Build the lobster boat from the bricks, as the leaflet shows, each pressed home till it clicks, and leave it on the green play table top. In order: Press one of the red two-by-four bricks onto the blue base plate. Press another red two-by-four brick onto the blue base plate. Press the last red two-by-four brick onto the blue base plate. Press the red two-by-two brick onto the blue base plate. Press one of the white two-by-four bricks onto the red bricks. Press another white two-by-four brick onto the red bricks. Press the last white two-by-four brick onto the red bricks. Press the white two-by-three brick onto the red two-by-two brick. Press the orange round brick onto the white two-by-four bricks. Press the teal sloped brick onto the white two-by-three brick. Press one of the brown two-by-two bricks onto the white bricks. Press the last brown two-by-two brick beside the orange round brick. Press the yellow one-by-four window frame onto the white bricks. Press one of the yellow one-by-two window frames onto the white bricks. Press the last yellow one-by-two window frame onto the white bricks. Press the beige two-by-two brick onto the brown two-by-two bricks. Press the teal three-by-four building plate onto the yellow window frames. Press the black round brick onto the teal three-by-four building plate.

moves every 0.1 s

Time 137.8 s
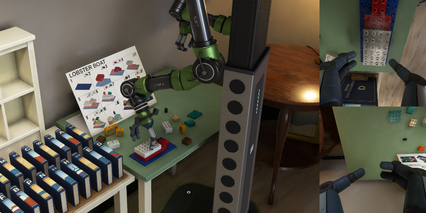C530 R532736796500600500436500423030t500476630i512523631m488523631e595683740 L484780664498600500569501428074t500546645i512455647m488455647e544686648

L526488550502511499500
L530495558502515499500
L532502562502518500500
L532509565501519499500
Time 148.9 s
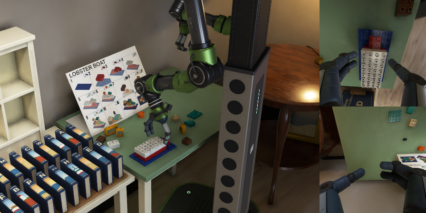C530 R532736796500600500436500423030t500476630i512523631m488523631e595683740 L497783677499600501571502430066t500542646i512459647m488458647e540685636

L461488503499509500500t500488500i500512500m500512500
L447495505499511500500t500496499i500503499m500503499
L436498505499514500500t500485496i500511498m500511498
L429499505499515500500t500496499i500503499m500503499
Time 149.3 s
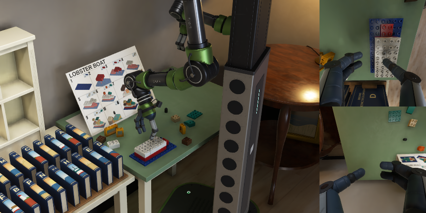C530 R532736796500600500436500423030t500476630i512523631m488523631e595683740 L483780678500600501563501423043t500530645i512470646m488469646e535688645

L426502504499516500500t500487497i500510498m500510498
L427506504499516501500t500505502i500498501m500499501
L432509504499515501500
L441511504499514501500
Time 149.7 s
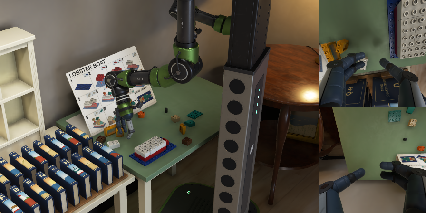C530 R531736796500600500436500423030t500476630i512523631m488523631e595683740 L461781679500600500550500413036t500527645i512473646m488473646e521690656

L457514504500511500500
L472516503500507500500
L485514502500504500500
L493509501
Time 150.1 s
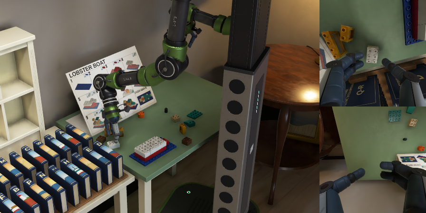C530 R531736796500600500436500423030t500476630i512523631m488523631e595683740 L450786680501600500541500409041t500530646i512472646m488472646e510690661

hold
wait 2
L501500499
hold
hold
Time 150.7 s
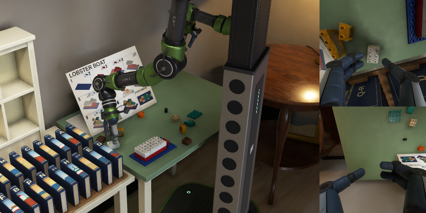C530 R531736796500600500436500423030t500476630i512523631m488523631e595683740 L449787680500600500540500409041t500530646i512472646m488472646e509690662

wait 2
L500505499
L499510499500500501500
L499515499
L499517499
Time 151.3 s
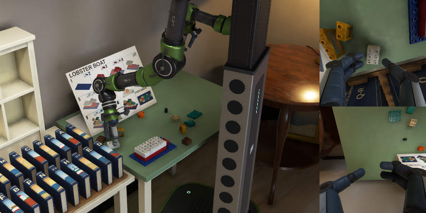C530 R531736796500600500436500423030t500476630i512523631m488523631e595683740 L449790680500600500540500409041t500530646i512472646m488472646e508690663

L500515499
L500511500
hold
L501503500
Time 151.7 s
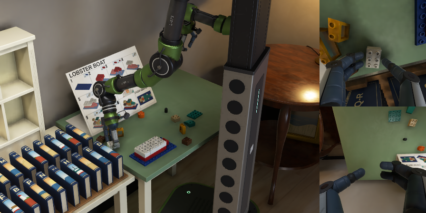C530 R531736796500600500436500423030t500476630i512523631m488523631e595683740 L448794680500600500540500409041t500530646i512472646m488472646e505690664

hold
Lt500495500i500504500m500504500
Li500505500
Lt500495500m500505500
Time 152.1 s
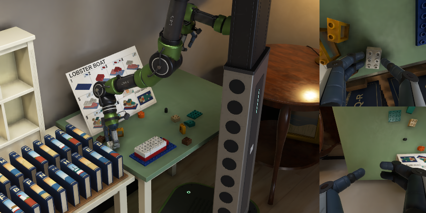C530 R531736796500600500436500423030t500476630i512523631m488523631e595683740 L448794680499600500540500409035t500526646i512474646m488474646e505689664

Lt500495500i500505500m500504500
Lt500495500i500505500m500504500
Lt500499500m500504500
Lt500497499i500501500m500501500
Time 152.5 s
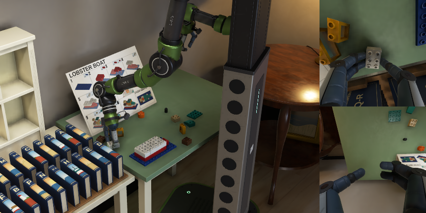C530 R531736796500600500436500423030t500476630i512523631m488523631e595683740 L448794680499600500540500409029t500524646i512478647m488478647e505689664

Lt500494498i500503499m500503499
Lt500490496i500505498m500505498
Lt500491497i500506498m500506498
Li500507498m500507498
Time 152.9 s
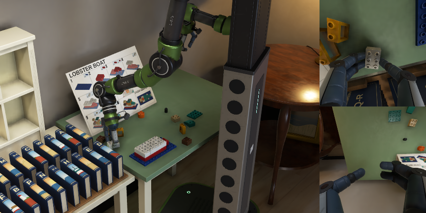C530 R531736796500600500436500423030t500476630i512523631m488523631e595683740 L448794680500600500540500409027t500522645i512477647m488477646e505690664

Li500508498m500508498
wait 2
L502489500
L505479500500499500500
L513472500500497500500
L524472501500495500500
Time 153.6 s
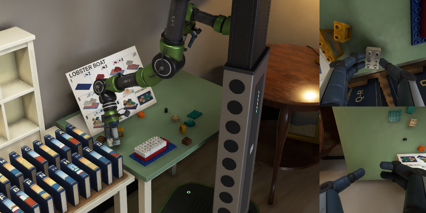C530 R531736796500600500436500423030t500476630i512523631m488523631e595683740 L449790680500600500541500409027t500522645i512478647m488477646e509690662

L538476502500492500500
L551480503501490501500
L560481503502488501500
L565480503504488501500
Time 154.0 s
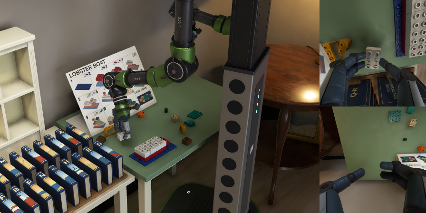C530 R531736796500600500436500423030t500476630i512523631m488523631e595683740 L463783681498600500550501413027t500522645i512478647m488477646e521690655

L568480503505488501500
L569481503505487501500
L569484503504487501500
L568489503502486500500
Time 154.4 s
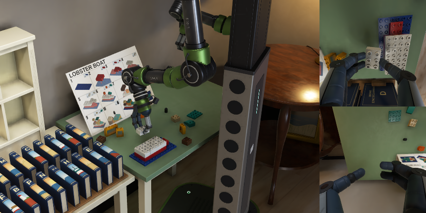C530 R532736796500600500436500423030t500476630i512523631m488523631e595683740 L483777683496600504561506421027t500522645i512478647m488477646e535688642

L563495503500487499500
L555501502499489498500
L541509501499492497500
L528514500499494498500
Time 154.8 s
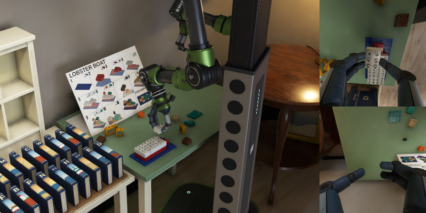C530 R532736796500600500436500423030t500476630i512523631m488523631e595683740 L501776683496600503570505429027t500522645i512478647m488478646e537684631

L515514501
L508509501500498499500
L503505501
hold
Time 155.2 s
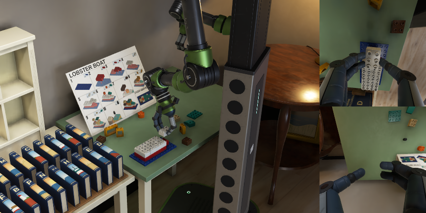C530 R532736796500600500436500423030t500476630i512523631m488523631e595683740 L505780684497600502572504431027t500522645i512478647m488477646e536685630

hold
L500500500
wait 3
L501503500t500485495i500514495m500514495
L502506500501500501500t500475490i500522492m500521492
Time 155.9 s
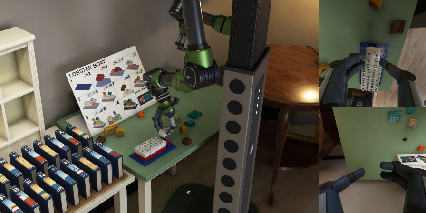C530 R532736796500600500436500423030t500476630i512523631m488523631e595683740 L505780684497600503572504431027t500522645i512478646m488478646e536685630

L502511500t500471486i500525489m500525490
L501514499i500525490
L500515498
L499514498
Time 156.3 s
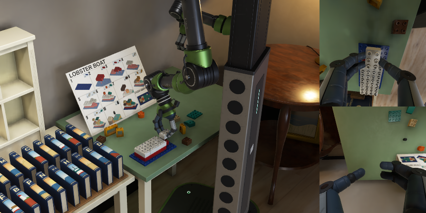C530 R532736796500600500436500423030t500476630i512523631m488523631e595683740 L505784684497600503572505431025t500521644i512478646m488478646e535685631

L499510499t500472487
L499506499
hold
hold
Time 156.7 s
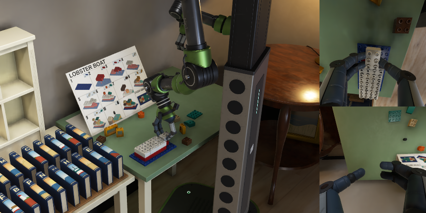C530 R532736796500600500436500423030t500476630i512523631m488523631e595683740 L505786683497600504572505431025t500521644i512478646m488478646e535685632

hold
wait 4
L500501500499501500500
L500502500
L500503500
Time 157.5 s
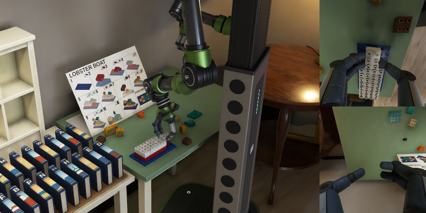C530 R532736796500600500436500423030t500476630i512523631m488523631e595683740 L505787683497600503572504431025t500521644i512478646m488478646e534685632

L500504500499500500500
L500505500
L501507500
L501510499
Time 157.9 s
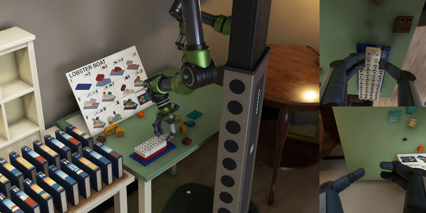C530 R532736796500600500436500423030t500476630i512523631m488523631e595683740 L505788683496600502572504431025t500520644i512478646m488478646e534686633

L501512499
L501511498
Lt500471486i500524491m500524491
hold
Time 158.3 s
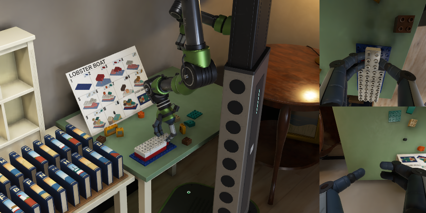C530 R532736796500600500436500423030t500476630i512523631m488523631e595683740 L505789683496600502572504431025t500520644i512478646m488478646e533686633

hold
hold
L500502500
L500496501t500479491i500519494m500519494
L500495501t500492498i500507499m500507499
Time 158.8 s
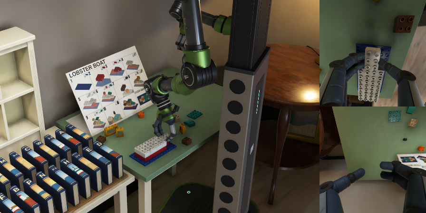C530 R532736796500600500436500423030t500476630i512523631m488523631e595683740 L505788683496600502572504431025t500520644i512478646m488477646e534686633

Lt500501500i500499500m500499500
Lt500502500i500498500m500498500
L500498500t500502499i500497499m500497499
Lt500503499i500496499m500496499
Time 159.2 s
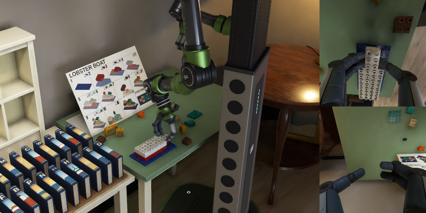C530 R532736796500600500436500423030t500476630i512523631m488523631e595683740 L505787683497600502572504431031t500523644i512475646m488475646e534686632

Lt500507500i500495500m500495500
Lt500507501
hold
hold
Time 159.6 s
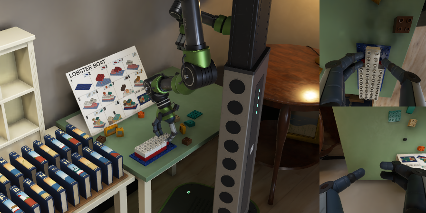C530 R532736796500600500436500423030t500476630i512523631m488523631e595683740 L505787683497600502572504431042t500530645i512470646m488471646e534686633

Lt500501501
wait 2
L499490502500502500500
L497480505500504500500
L493476513500511500500t500496499i500503500m500503500
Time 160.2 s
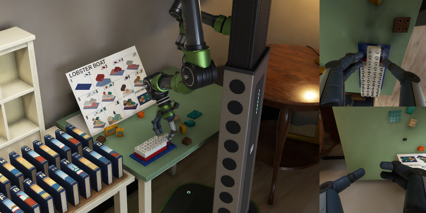C530 R532736796500600500436500423030t500476630i512523631m488523631e595683740 L504784684497600502570504429043t500530645i512470646m488470646e534685632

L488478522500517500500t500492498i500506499m500505499
L483486532500525500500t500499500i500499500m500499500
L480493539500530500500t500503501i500499501m500499501
L479499544500534501500i500498501m500498501
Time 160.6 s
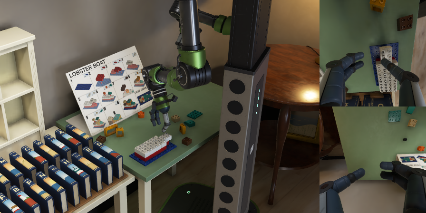C530 R532736796500600500436500423030t500476630i512523631m488523631e595683740 L499780693497600503550504413040t500529645i512471647m488471647e529687636

L478501547499536501500
L478501549499537501500
L478501550498537500500
L479501550497536500500
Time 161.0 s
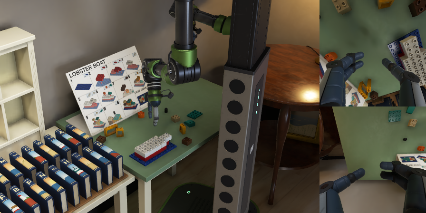C530 R532736796500600500436500423030t500476630i512523631m488523631e595683740 L492780708498600503513503401042t500530646i512472647m488471647e521690649

L479502550497536500500
L479502550497536500500
L478503549498537500500
L478503548499537500500
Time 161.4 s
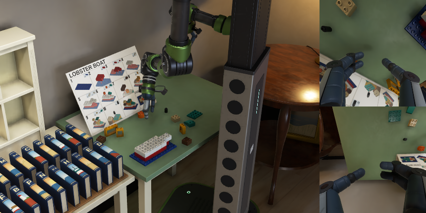C530 R532736796500600500436500423030t500476630i512523631m488523631e595683740 L485781724499600501474500403042t500530646i512472647m488471647e515690664

L479503547499536500500
L480504543500534500500
L483506539500531500500
L487511530500525500500
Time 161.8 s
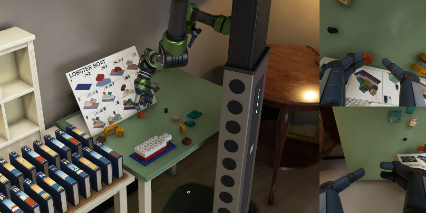C530 R532736796500600500436500423030t500476630i512523631m488523631e595683740 L479783737500600500442500419042t500530646i512472647m488471647e512688676

L491515521500518500500
L494513512
L497509505
hold
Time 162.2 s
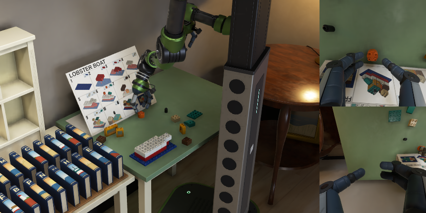C530 R531736796500600500436500423030t500476630i512523631m488523631e595683740 L477787741500600500433500426042t500530646i512472647m488471647e510687683

hold
hold
hold
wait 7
L500505499500501501500
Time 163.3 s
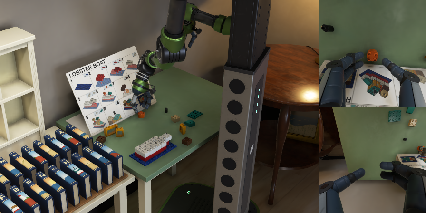C530 R532736796500600500436500423030t500476630i512523631m488523631e595683740 L477787741500600500433500426042t500530646i512472647m488471647e510687684

L500511500
L500516500
L500517500
L501514500
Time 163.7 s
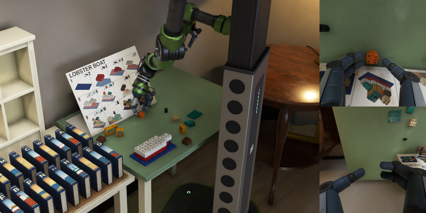C530 R532736796500600500436500423030t500476630i512523631m488523631e595683740 L477791741499600500432499427042t500530646i512472647m488471647e509685687

L501510499
L501506499
hold
hold
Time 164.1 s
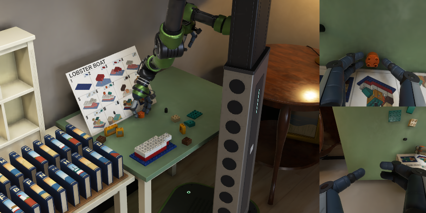C530 R531736796500600500436500423030t500476630i512523631m488523631e595683740 L477794741499600500432499427042t500530646i512472647m488471647e508685690

Lt500496500i500505500m500504500
Lt500495500i500506500m500505500
Lt500495500m500505500
Lt500495500i500506500m500505500
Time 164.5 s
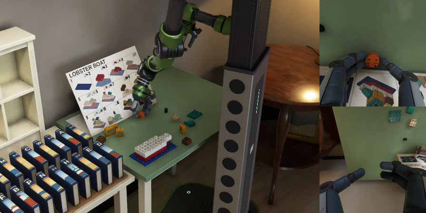C530 R532736796500600500436500423030t500476630i512523631m488523631e595683740 L477794741499600500432499427033t500526646i512476647m488475647e508684690

Lt500495500i500506500m500505500
Lt500495500i500506500m500505500
Lt500499500i500501500m500505500
Lt500498499i500502499m500501499
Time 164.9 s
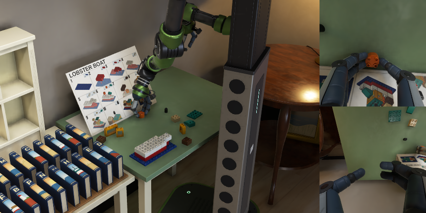C530 R532736796500600500436500423030t500476630i512523631m488523631e595683740 L477794741499600500432499427026t500523646i512480647m488480647e508684690

Lt500495498i500505498m500503499
Lt500491497i500507498m500505498
Lt500493498i500506498m500504499
hold
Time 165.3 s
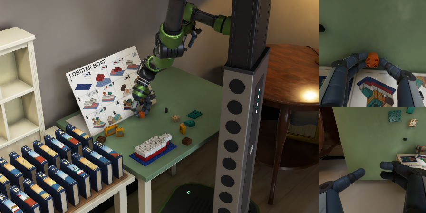C530 R531736796500600500436500423030t500476630i512523631m488523631e595683740 L477794741499600500432499427025t500521645i512480647m488480647e508684690

Lm500505498
Lt500493498
Li500507498
Lm500505499
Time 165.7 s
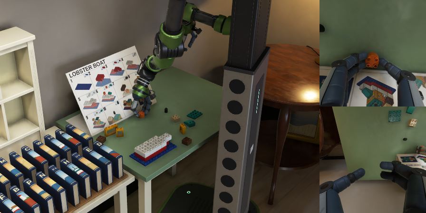C530 R532736796500600500436500423030t500476630i512523631m488523631e595683740 L477794741499600500432499427024t500521645i512480647m488480646e508684690

hold
L500498499
L500490497t500492498
L501481494
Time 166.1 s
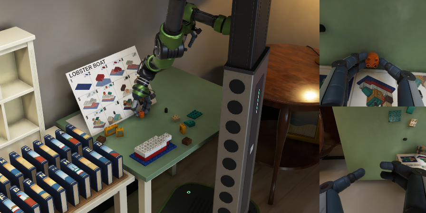C530 R531736796500600500436500423030t500476630i512523631m488523631e595683740 L477793741499600500432499427024t500521645i512480647m488480647e508685689

L502475484m500506498
L503474471i500508498
L504478454500500499500m500507498
L505482440t500491497
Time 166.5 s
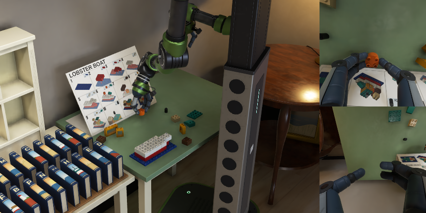C530 R532736796500600500436500423030t500476630i512523631m488523631e595683740 L478785732500600500432500427024t500521645i512480647m488480646e512689675

L507485430500501499500
L508485425
L508486423501501500500
L508486423501501500500
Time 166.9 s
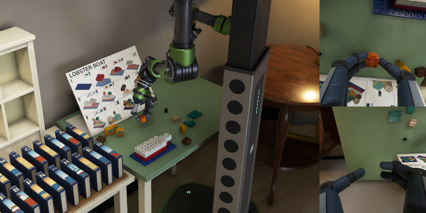C530 R532736796500600500436500423030t500476630i512523631m488523631e595683740 L480781710501600501431501427024t500521645i512480647m488480646e520690652

L508487423501501499500
L509488423
L511489423
L512490424501500500500
